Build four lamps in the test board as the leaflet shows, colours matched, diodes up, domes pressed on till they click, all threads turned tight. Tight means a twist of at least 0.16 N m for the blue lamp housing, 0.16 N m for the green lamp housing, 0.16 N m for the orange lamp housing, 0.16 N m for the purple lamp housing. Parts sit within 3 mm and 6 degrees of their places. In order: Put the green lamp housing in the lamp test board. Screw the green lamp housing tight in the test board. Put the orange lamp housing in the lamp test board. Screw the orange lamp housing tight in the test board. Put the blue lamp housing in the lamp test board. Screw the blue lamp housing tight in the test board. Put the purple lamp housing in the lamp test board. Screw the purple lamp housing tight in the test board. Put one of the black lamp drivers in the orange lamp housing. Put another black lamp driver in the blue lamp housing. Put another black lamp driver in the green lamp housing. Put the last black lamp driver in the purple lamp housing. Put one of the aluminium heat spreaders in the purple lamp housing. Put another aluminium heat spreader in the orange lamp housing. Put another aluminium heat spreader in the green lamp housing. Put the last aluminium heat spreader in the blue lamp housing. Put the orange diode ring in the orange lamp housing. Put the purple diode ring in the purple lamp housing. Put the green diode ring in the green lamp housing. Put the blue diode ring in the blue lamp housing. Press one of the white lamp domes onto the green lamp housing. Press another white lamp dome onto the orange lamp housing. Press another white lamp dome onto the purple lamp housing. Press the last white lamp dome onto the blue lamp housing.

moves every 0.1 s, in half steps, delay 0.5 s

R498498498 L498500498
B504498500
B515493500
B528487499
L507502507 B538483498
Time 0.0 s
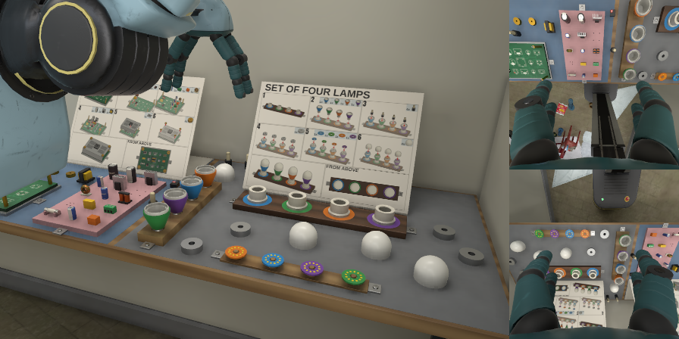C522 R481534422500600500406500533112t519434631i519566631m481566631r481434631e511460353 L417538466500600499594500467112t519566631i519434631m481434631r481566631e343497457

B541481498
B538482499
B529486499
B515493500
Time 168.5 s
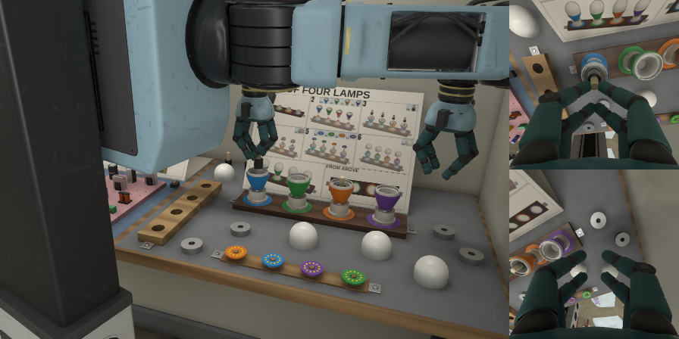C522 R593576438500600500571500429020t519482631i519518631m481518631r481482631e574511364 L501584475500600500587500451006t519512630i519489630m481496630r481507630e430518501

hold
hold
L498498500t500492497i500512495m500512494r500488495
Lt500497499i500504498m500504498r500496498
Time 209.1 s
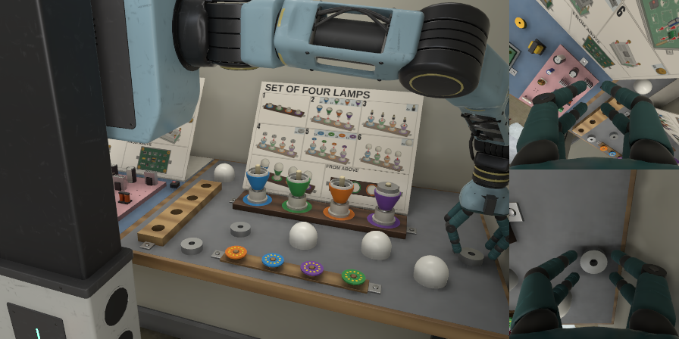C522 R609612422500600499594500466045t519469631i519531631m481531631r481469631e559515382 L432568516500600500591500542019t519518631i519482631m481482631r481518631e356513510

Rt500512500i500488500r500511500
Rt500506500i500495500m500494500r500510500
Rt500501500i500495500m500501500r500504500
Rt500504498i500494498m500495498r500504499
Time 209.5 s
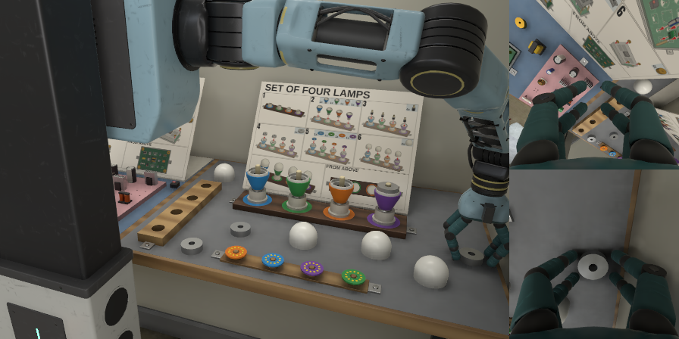C522 R609614422500600500594500466044t519470631i519531631m481530631r481470631e559515383 L432568516500600500591500542019t519518631i519482631m481482631r481518631e356513510

Rt500509497i500486496m500486496r500510497
Rt500514494i500480492m500479492r500518493
Ri500480492m500479493r500518493
R496498500m500481493r500519493
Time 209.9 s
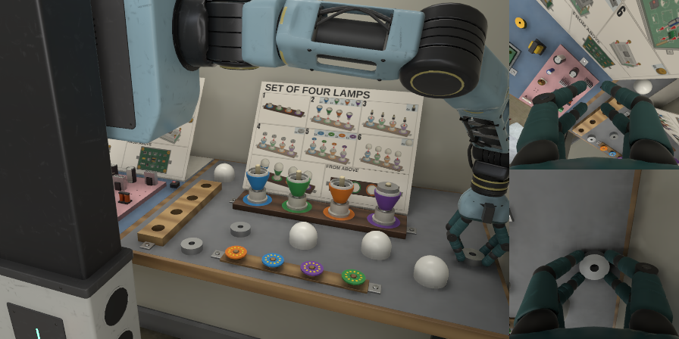C522 R609614422500600500594500466027t519479632i519522632m481523631r481479631e559515383 L432568516500600500591500542019t519518631i519482631m481482631r481518631e356513510

Rt499510497i500484494
hold
hold
R498472500
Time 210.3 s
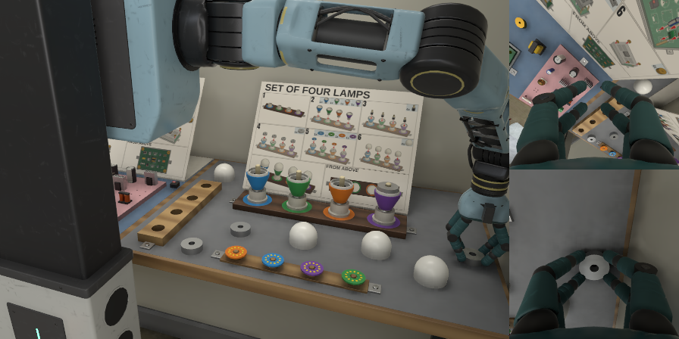C522 R609614422500600500594500466018t519483629i519518630m481521631r481479631e559515383 L432568516500600500591500542019t519518631i519482631m481482631r481518631e356513510

R498444500
R494408501
R485390506
R461394524
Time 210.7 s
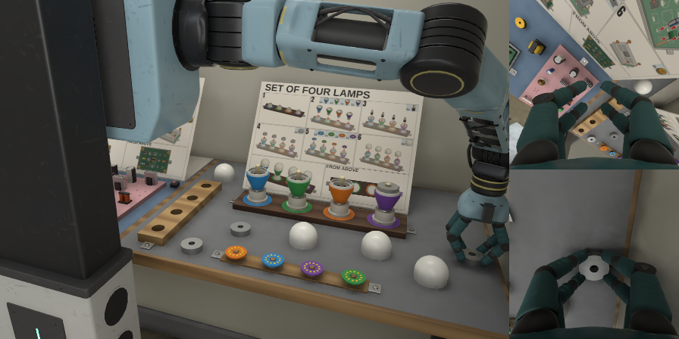C522 R609614422500600500594500466016t519484630i519517630m481521631r481479631e559515383 L432568516500600500591500542019t519518631i519482631m481482631r481518631e356513510

R433414545
R409438562t499507498i500487495r500519492
R396454571500500502500
R389462574
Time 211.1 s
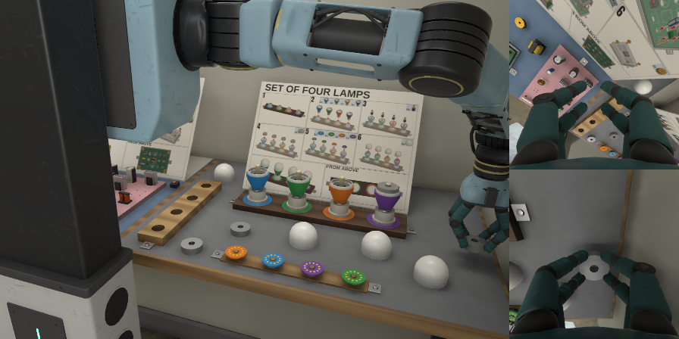C522 R608602423500600500594500466015t519485629i519516630m481521631r481479631e556514376 L432568516500600500591500542019t519518631i519482631m481482631r481518631e356513510

R387464574e505502511
R387466574e512502519
R389466574m501480492e517502530
R387466574e520502538
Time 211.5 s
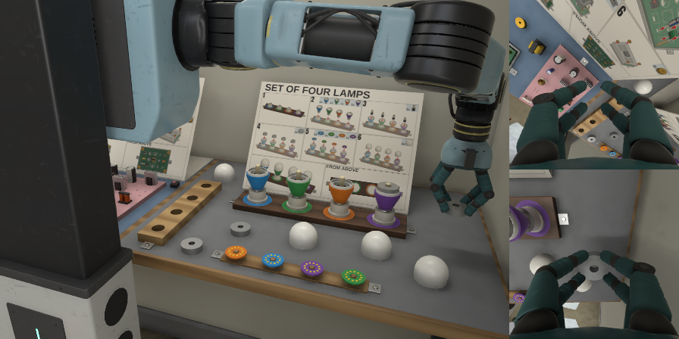C522 R593588434501600500594499466014t519485630i519516630m481521631r481479631e553513371 L432568516500600500591500542019t519518631i519482631m481482631r481518631e356513510

R387468576
R387476576
R393488573
R418514553
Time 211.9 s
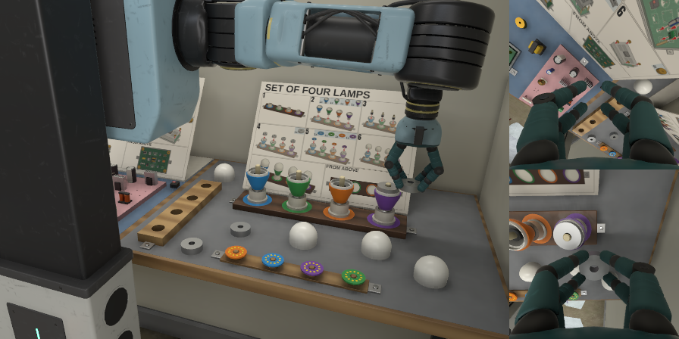C522 R577583445501600500594499466014t519485630i519515630m481521631r481479631e555513373 L432568516500600500591500542019t519518631i519482631m481482631r481518631e356513510

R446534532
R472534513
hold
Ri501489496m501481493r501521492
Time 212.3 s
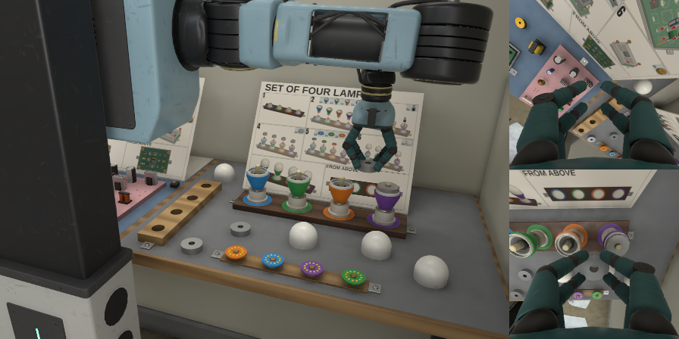C522 R558579458501600500594499466014t519485630i519515630m481521630r481479631e559513383 L432568516500600500591500542019t519518631i519482631m481482631r481518631e356513510

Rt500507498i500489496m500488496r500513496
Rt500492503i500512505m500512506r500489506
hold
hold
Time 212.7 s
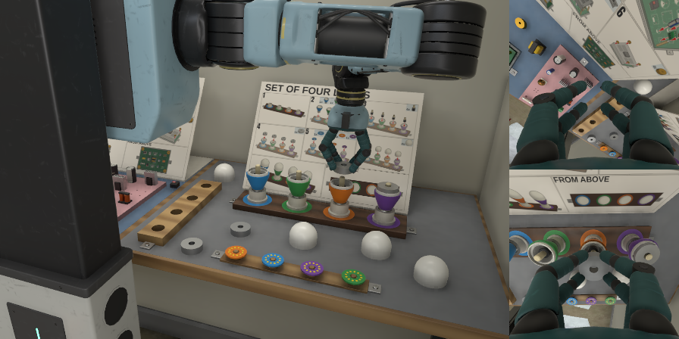C522 R551584463500600500594500466006t519488629i519510628m481513628r481486628e561513388 L432568516500600500591500542019t519518631i519482631m481482631r481518631e356513510

Rt500496501i500506502
hold
Rr500499500
hold
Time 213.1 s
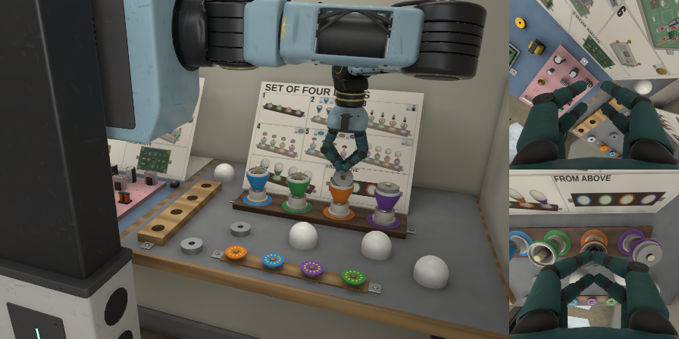C522 R551584463500600500594500466009t519486630i519511629m481512629r481488629e561513388 L432568516500600500591500542019t519518631i519482631m481482631r481518631e356513510

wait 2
R498476498500506500500
R496456496500516500500
R495446489500540500500
R494454485500564500500
R492470483500582500500
R494486485500590500500
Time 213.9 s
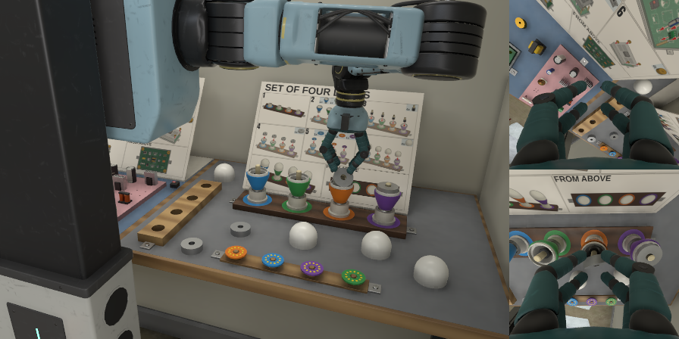C522 R551583463500600500594500465018t519483631i519517631m481518631r481482631e561513388 L432568516500600500591500542019t519518631i519482631m481482631r481518631e356513510

R495498489498592500500
R496502496498592500500
R500502502500592500500
R501500506500592500500
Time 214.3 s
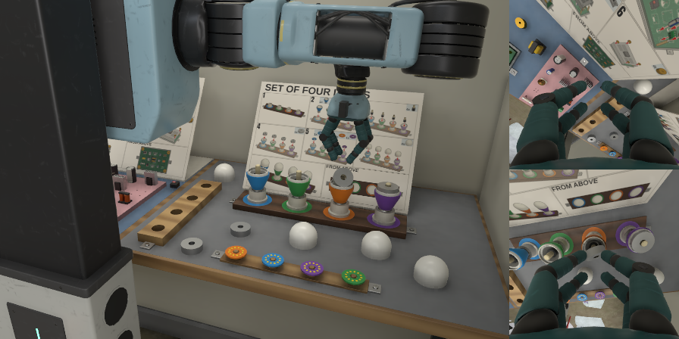C522 R551576461500600500582500443018t519483631i519517631m481518631r481482631e560512385 L432568516500600500591500542019t519518631i519482631m481482631r481518631e356513510

R501500508500592500500
R503500510500588500500
R503500510500576500500
R503500510500558500500
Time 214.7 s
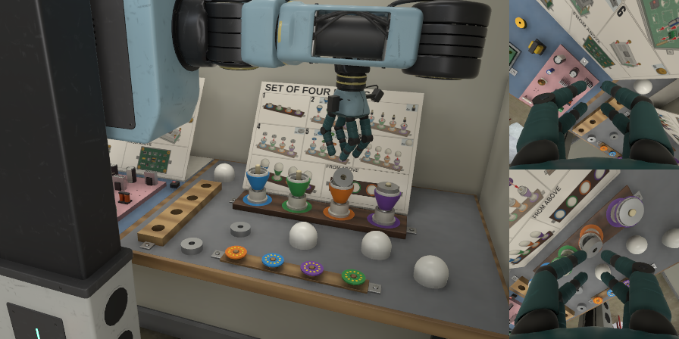C522 R550575460500600500533500406018t519483631i519517631m481518631r481482631e560512384 L432568516500600500591500542019t519518631i519482631m481482631r481518631e356513510

R499500506500534500500
R498500502500516498500
hold
hold
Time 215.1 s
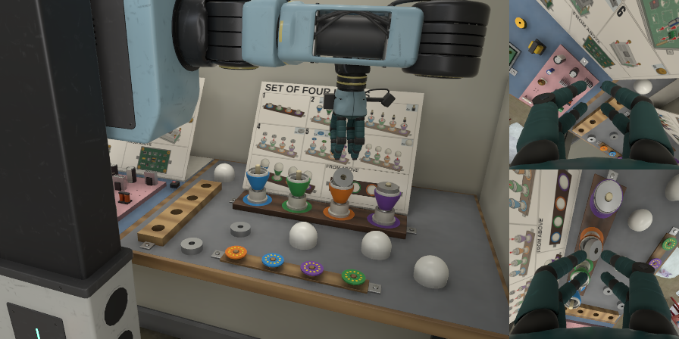C522 R551576461500600500486500401018t519483631i519517631m481518631r481482631e560512386 L432568516500600500591500542019t519518631i519482631m481482631r481518631e356513510

hold
hold
hold
hold
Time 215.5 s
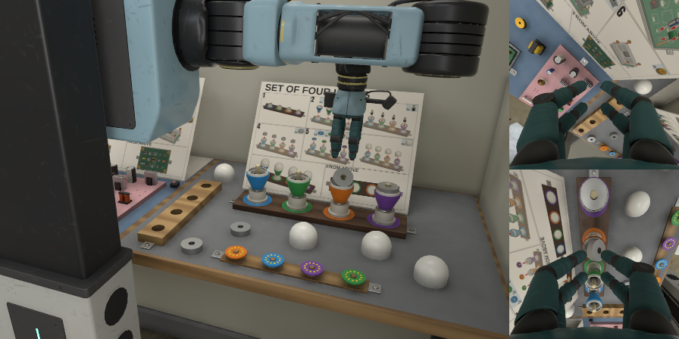C522 R551576463500600500466500406018t519483631i519517631m481518631r481482631e561512387 L432568516500600500591500542019t519518631i519482631m481482631r481518631e356513510

R498498498
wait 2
B497499500
B488495500
R498498496 B475489500
B462483499
B453479499
B447477499
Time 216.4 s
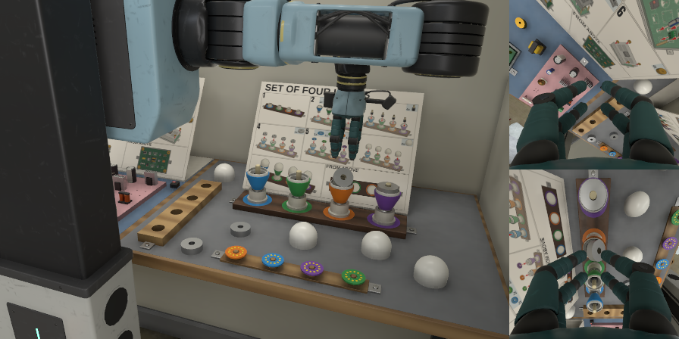C522 R551576462500600500466500406018t519483631i519517631m481518631r481482631e561512386 L432568516500600500591500542019t519518631i519482631m481482631r481518631e356513509

B445476499
B446477499
B451479499
B460482500
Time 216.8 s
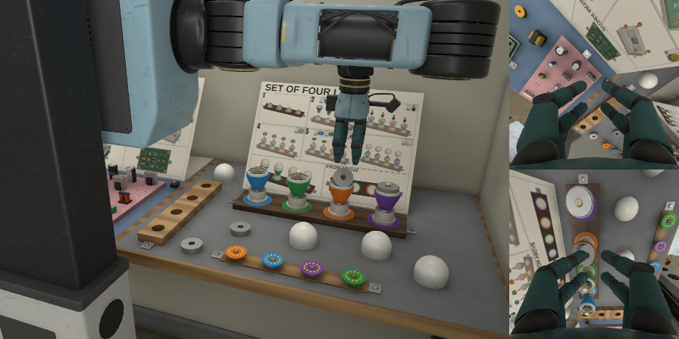C522 R552576449501600500466500406018t519483631i519517631m481518631r481482631e562512369 L433568504500600500591500542019t519518631i519482631m481482631r481518631e357513493

B471487500
B484493500
hold
hold
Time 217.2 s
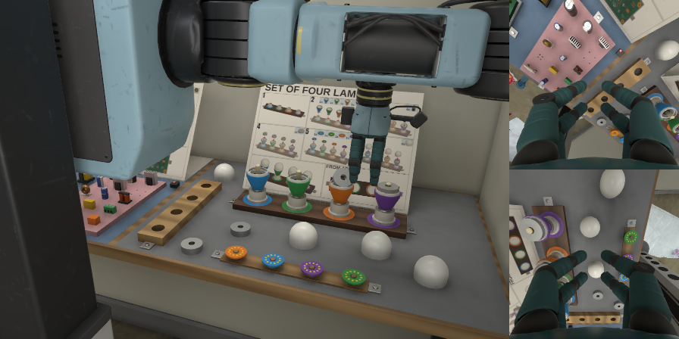C522 R554576423500600500466500406018t519483631i519517631m481518631r481482631e563512345 L435568477500600500591500542019t519518631i519482631m481482631r481518631e359513469

hold
hold
hold
hold
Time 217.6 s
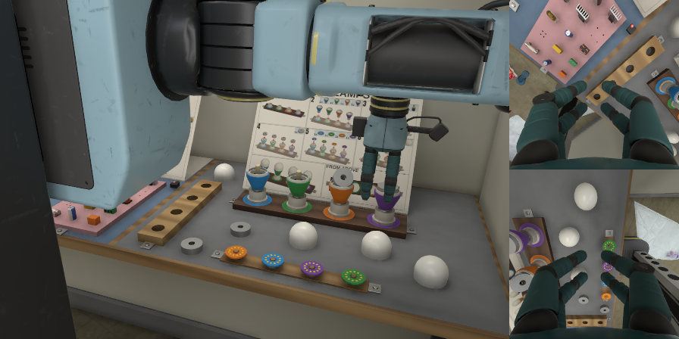C522 R555576411500600501466501406018t519483631i519517631m481518631r481482631e564512336 L436568465500600501591500542019t519518631i519482631m481482631r481518631e360513460

hold
hold
R496498518496480485500t500494500i500507500m500506500r500494500
R492496535493458469500t500482500i500518500m500517500r500483500
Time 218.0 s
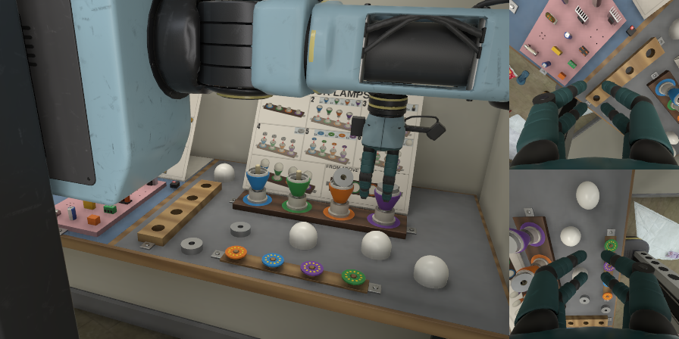C522 R555576412500600500466500406018t519483631i519517631m481518631r481482631e564512336 L436568466500600500591500542019t519518631i519482631m481482631r481518631e360513460

R488494557495432457500
R486494573497414453500t500488500
R487494581503402454500
R487494583509398455500
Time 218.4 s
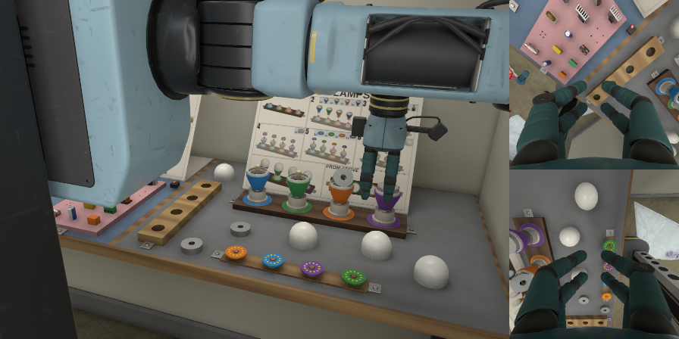C522 R555576412501600500466500406018t519483631i519517631m481518631r481482631e564512337 L436568466500600500591500542019t519518631i519482631m481482631r481518631e360513460

R487494581517396456500
R489494581525396460500m500501500r500499500
R491494581528396469500
R493494582525396477500
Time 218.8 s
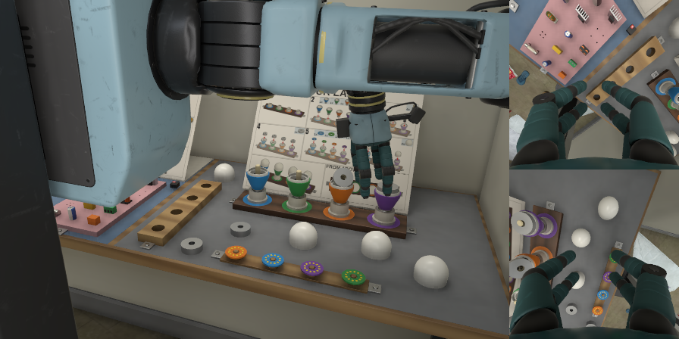C522 R554575422524597502507501400052t519466631i519534631m481533631r481467631e567514351 L436568466500600500591500542019t519518631i519482631m481482631r481518631e360513460

R495496582517396488500
R497498580511398495500
R498506568508414501500e501496506
R500514552506434501500e502496516
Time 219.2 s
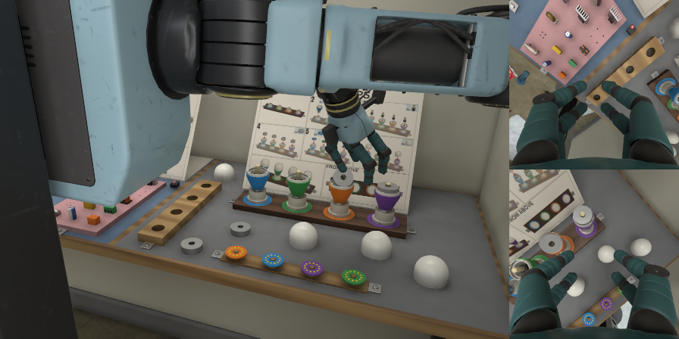C522 R553574438538587531564500423054t519465631i519535631m481535631r481465631e567515353 L436568466500600500591500542019t519518631i519482631m481482631r481518631e360513460

R501512530504462500500
R500506514504482500500
hold
R498498498
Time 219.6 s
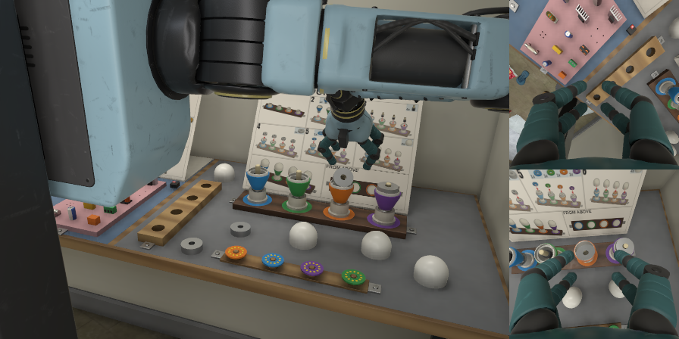C522 R551574453516582555596499473054t519465631i519535631m481535631r481465631e567515351 L436568466500600500591500542019t519518631i519482631m481482631r481518631e360513460

hold
hold
hold
hold
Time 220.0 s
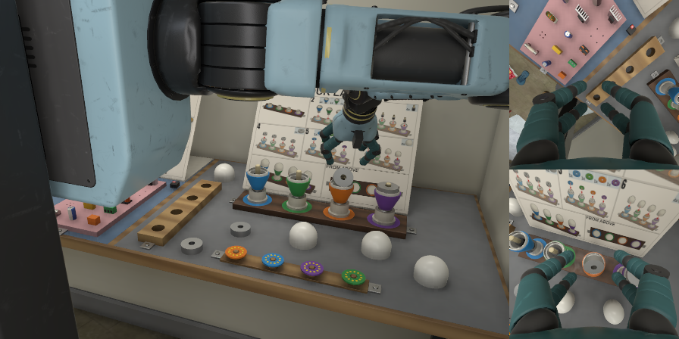C522 R551576459503580559600500496054t519465631i519535631m481535631r481465631e567514353 L436568466500600500591500542019t519518631i519482631m481482631r481518631e360513460

hold
R498514498514500500500
R500530498530500499500
R500542502540500498500
R497542508540500498500
R494542513528498501500
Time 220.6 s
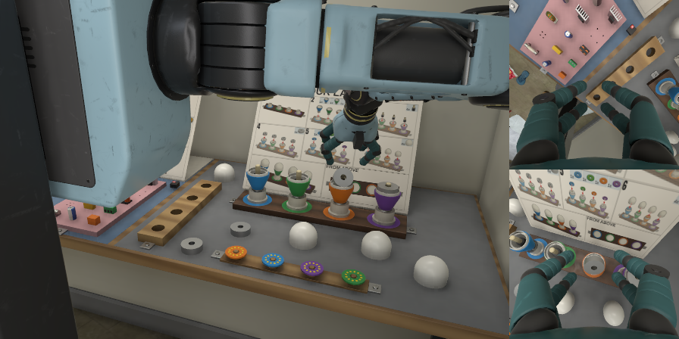C522 R551576459503580560600500496054t519465631i519535631m481535631r481465631e567514353 L436568466500600500591500542019t519518631i519482631m481482631r481518631e360513460

R494536517
R497524512
hold
R498502500
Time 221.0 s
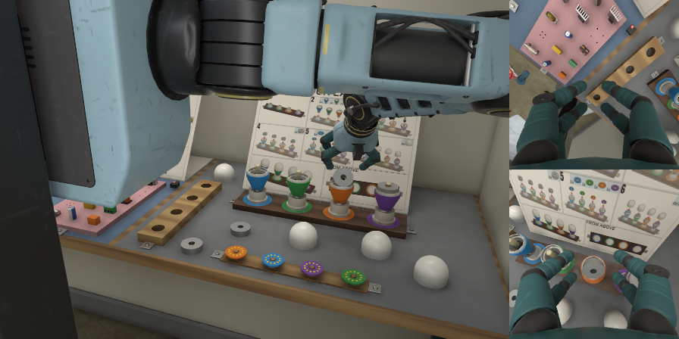C522 R552581459504569572600499496054t519465631i519535631m481535631r481465631e566517350 L436568466500600500591500542019t519518631i519482631m481482631r481518631e360513460

Rt500506500i500494500m500494500r500506500
Rt500501500i500498500m500498500r500502500
Rt500506499i500491499m500491499r500509499
Rt500505500i500495500m500495500r500505500
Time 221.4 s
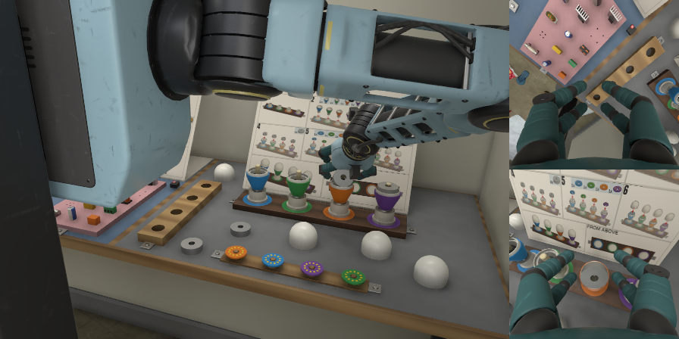C522 R551586462502562578600501497054t519465631i519535631m481535631r481465631e566519352 L436568467500600500591500542019t519518631i519482631m481482631r481518631e360513460

Ri500495500m500495500r500505500
Rt500504500i500496500m500501500r500499500
Rt500501500i500498500m500497500r500503500
Rt500505499i500491498m500489498r500511498
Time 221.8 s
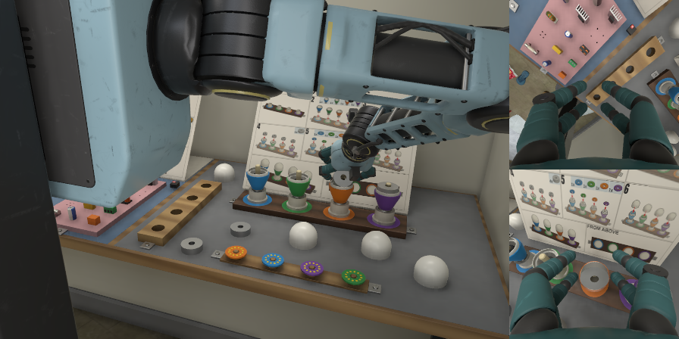C522 R551587462502562578600501496048t519468631i519532631m481532631r481468631e567519352 L436568466500600500591500542019t519518631i519482631m481482631r481518631e360513460

Rt500510497i500484495m500481495r500519495
Rt500511497i500482495m500479494r500521494
Ri500487496
Rt500495502i500510503m500496500r500503500
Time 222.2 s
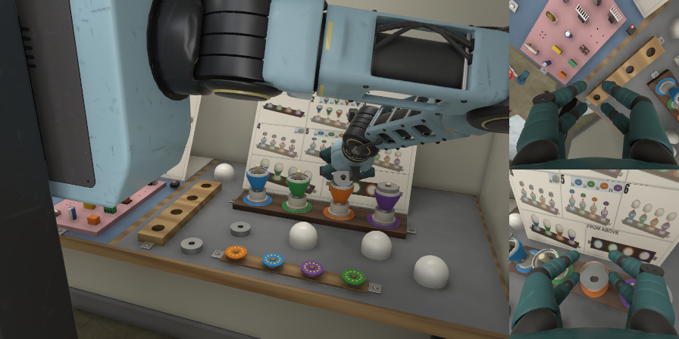C522 R551587462502562578600501496037t519473631i519526631m481529631r481471631e566519352 L436568466500600500591500542019t519518631i519482631m481482631r481518631e360513460

Rr500504500
Rm500495500r500505500
Rt500497501i500507502m500493500
Rr500507499
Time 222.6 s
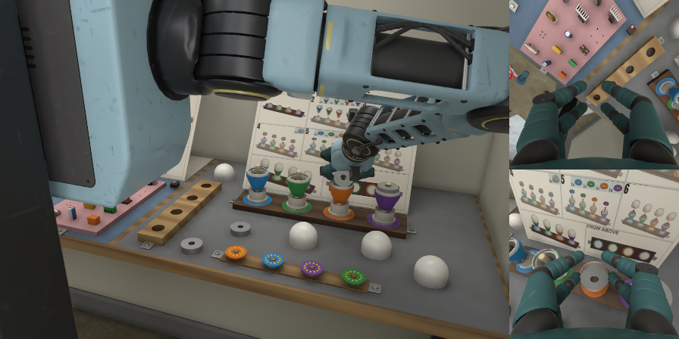C522 R551587462502562578600501496013t519483628i519512627m481527631r481473631e567519352 L436568466500600500591500542019t519518631i519482631m481482631r481518631e360513460

Rm500492499r500508499
Rm500491498
Rm500490498r500509498
Rr500510498
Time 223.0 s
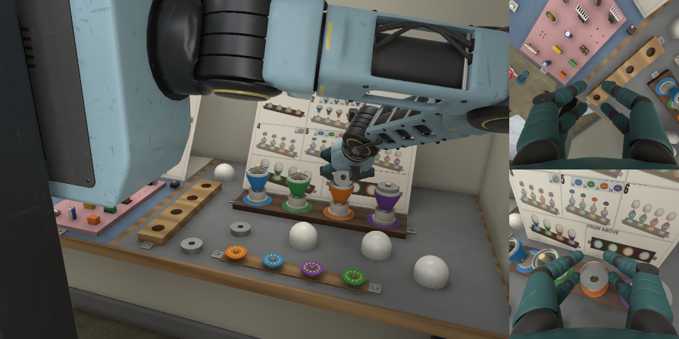C522 R551587462502562578600501496029t519477631i519522630m481528632r481472632e566519352 L436568466500600500591500542019t519518631i519482631m481482631r481518631e360513460

Rm500489498r500511498
Rm500489497
Rm500488497r500512497
Rm500487497r500513497
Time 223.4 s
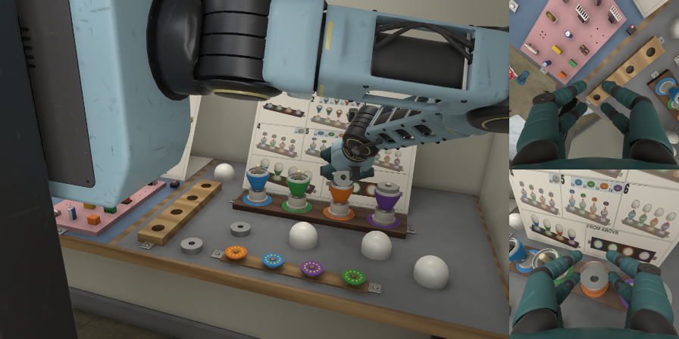C522 R551587462502562578600501496032t519476631i519524631m481528632r481472632e567519352 L436568466500600500591500542019t519518631i519482631m481482631r481518631e360513460

Rm500487497
Rm500486496r500514496
R498498498r500515496
R497488494m500485496
R497476490m500484496r500516496
R498466486m500484495
R498464482m500483495r500517495
R498464482
R498468482m500482495r500518495
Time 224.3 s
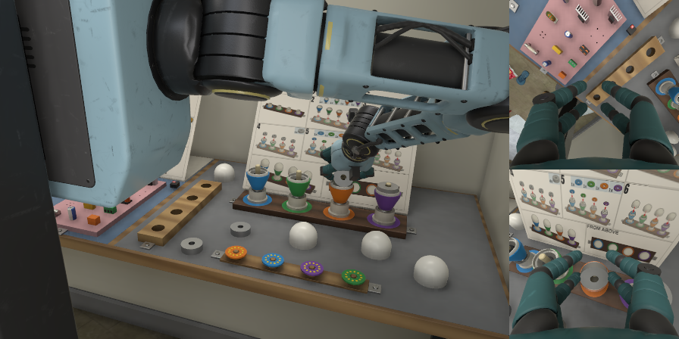C522 R551586462502562578600501496032t519476631i519524631m481528632r481473632e567519352 L436568466500600500591500542019t519518631i519482631m481482631r481518631e360513460

R497478488r500519495
Rm500481494
Rm500480494r500520494
hold
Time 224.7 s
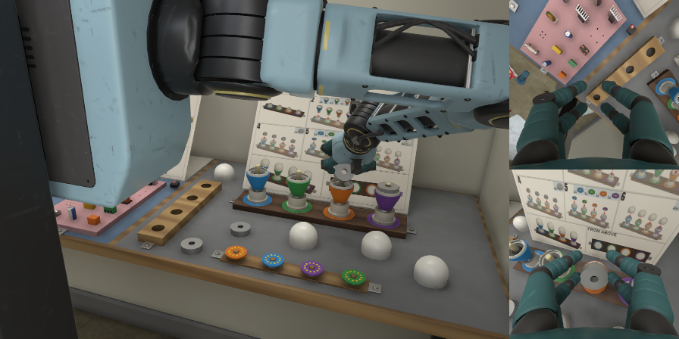C522 R551580459503562578600501496032t519476631i519524631m481527631r481473632e566517347 L436568466500600500591500542019t519518631i519482631m481482631r481518631e360513460

Rm500479494r500521494
hold
Rm500478493r500522493
hold
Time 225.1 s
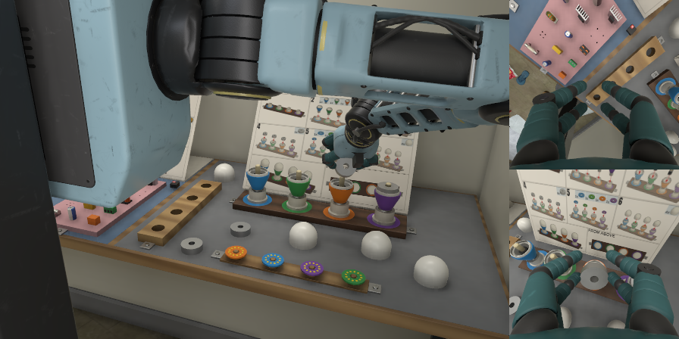C522 R551578458502562578600501496032t519476631i519524631m481527631r481473632e566516345 L436568466500600500591500542019t519518631i519482631m481482631r481518631e360513460

Rm500477493r500523493
Rr500524493
Rr500524492
Rm500476492
Rm500475492r500525492
R498498500498500500500
R500498504490500499500m500474491r500526491
R499498510478500500500
R498498516468498500500m500473491r500527491
R498498518460498500500r500527490
R498500520456498501500m500472491r500528490
R498500522454498501500m500472490
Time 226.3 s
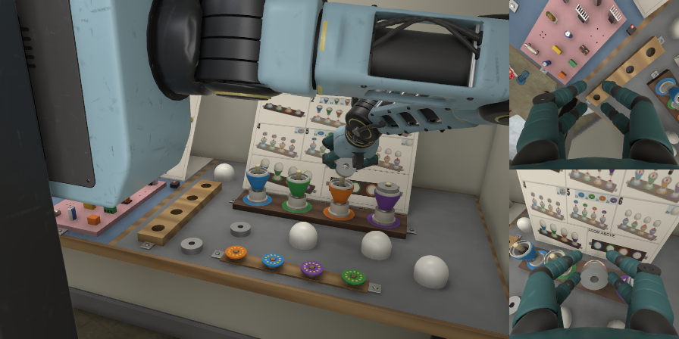C522 R551578458503565576600500496032t519476631i519524631m481527631r481473632e566516346 L436568466500600500591500542019t519518631i519482631m481482631r481518631e360513460

R496502522454498501500
R496502522456498501500m500471490r500529489e489490595
R498504522456498499500e486484593
R498506520456498499500m500470489r500530489e479486594
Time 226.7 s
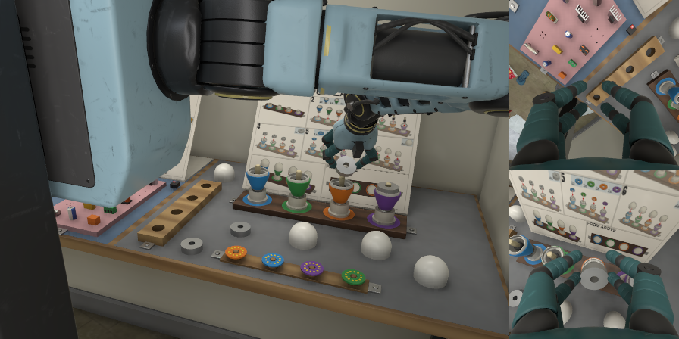C522 R551579461502581559600500497032t519476631i519524631m481527631r481473632e567516355 L436568466500600500591500542019t519518631i519482631m481482631r481518631e360513460

R498510518456498499500r500530488e473492594
R498510514456498499500r500531488e466500593 Le502506500
R497514510458498499500m500469488
R497514508464498500500r500532487
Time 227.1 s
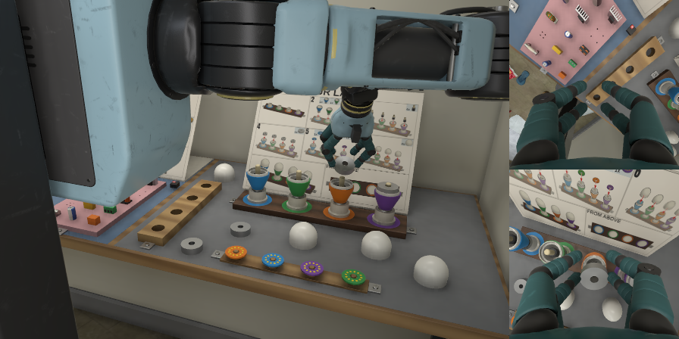C522 R551580465500593538600500499032t519476631i519524631m481527632r481473632e566514370 L436568466500600500591500542019t519518631i519482631m481482631r481518631e360512460

R496514504474498501500m500468488
R498508502484500500500
Rm500467487r500533486
hold
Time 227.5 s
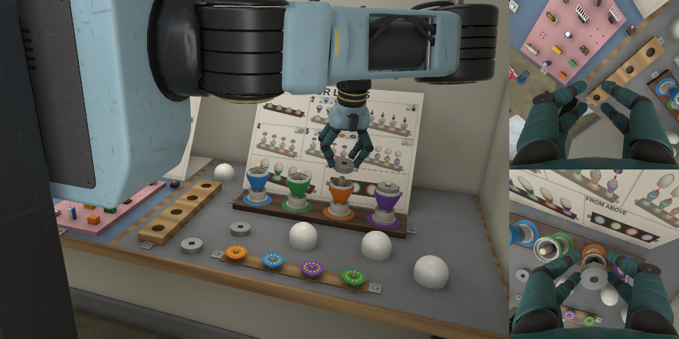C522 R551582467500599512600500500032t519476631i519524631m481527631r481473632e561513385 L436568466500600500591500542019t519518631i519482631m481482631r481518631e360513460

Rr500534486
Rm500466487
Rm500466486
Rr500535485
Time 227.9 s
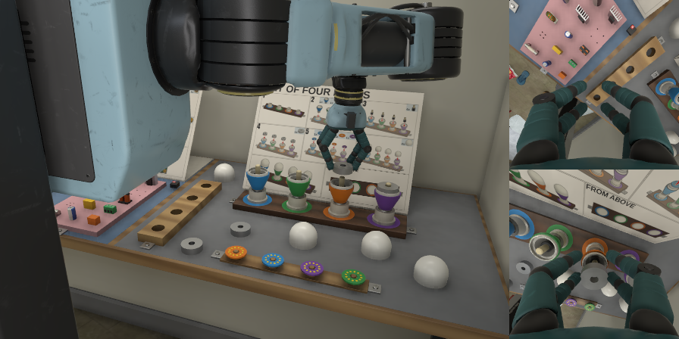C522 R551585468499600499600501500032t519476631i519524631m481527631r481473632e557514393 L436568466500600500591500542019t519518631i519482631m481482631r481518631e360514460

Rm500465486
Rm500465485
Rr500536484
Rm500464485
R500500496m500464484r500537483
hold
Rm500463484
R498498498r500538483
Rm500463483r500538482
Rm500462483r500539482
R498506500
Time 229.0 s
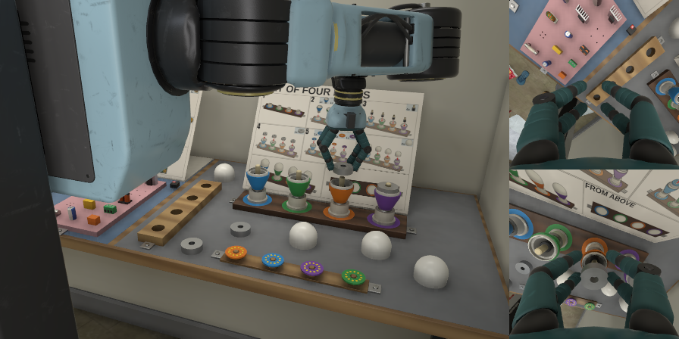C522 R551585467499600499600501500032t519476631i519524631m481526632r481473631e557514392 L436568466500600500591500542019t519518631i519482631m481482631r481518631e360514460

R498520500m500462482
R498534500m500461482r500539481
R498540498r500540481
R498534498m500461481
R498520498
hold
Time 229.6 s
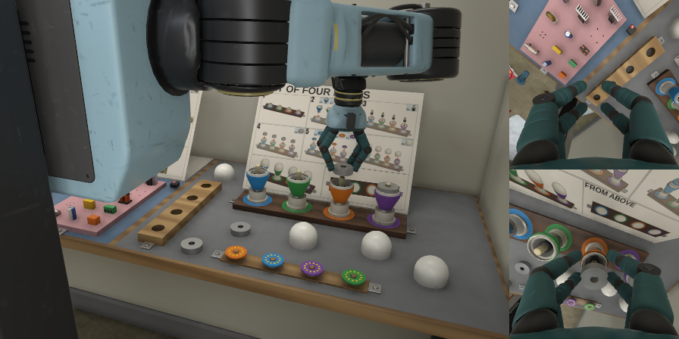C522 R551586468499600499600501500032t519476631i519524631m481526632r481473631e557515393 L436568466500600500591500542019t519518631i519482631m481482631r481518631e360514460

hold
hold
Rt500491500i500509500m500468486r500532486
Rm500470486r500530486
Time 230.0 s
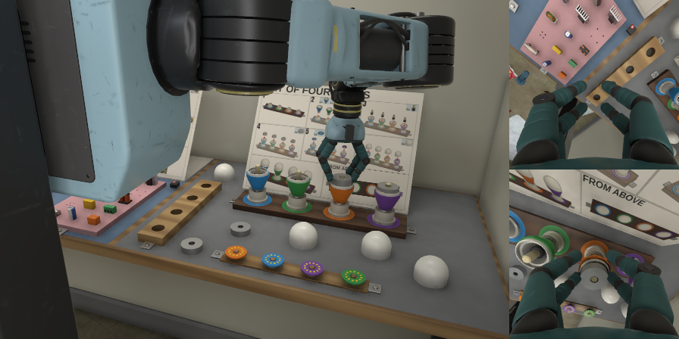C522 R551592468499600499600501500032t519476631i519524631m481526632r481474631e556518394 L436568466500600500591500542019t519518631i519482631m481482631r481518631e360514460

Rt500492500m500471487r500529487
Rm500472487r500528487
Rm500473488r500527488
Rm500474489r500526489
Rm500475490r500525490
